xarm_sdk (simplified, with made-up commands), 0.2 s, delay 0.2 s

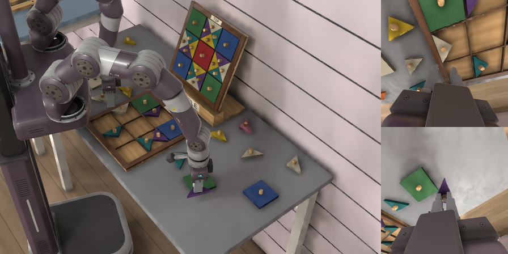R 417 -436 81, 0 -1 -100, -21 -98 1, 13. L 238 82 79, -1 0 -100, -17 -98 1, 32. Base. Camera 29 -1441 1389, 24 68 -69, 95 -33 1
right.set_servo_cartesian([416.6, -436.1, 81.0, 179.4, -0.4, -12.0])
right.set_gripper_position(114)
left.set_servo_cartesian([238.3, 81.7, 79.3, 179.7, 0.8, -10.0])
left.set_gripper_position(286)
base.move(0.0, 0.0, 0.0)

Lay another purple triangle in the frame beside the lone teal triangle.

right.set_servo_cartesian([374.8, -354.1, 79.6, 179.7, 0.0, -7.4])
right.set_gripper_position(0)
left.set_servo_cartesian([244.0, 180.3, 79.3, 180.1, 0.4, -2.9])
left.set_gripper_position(291)
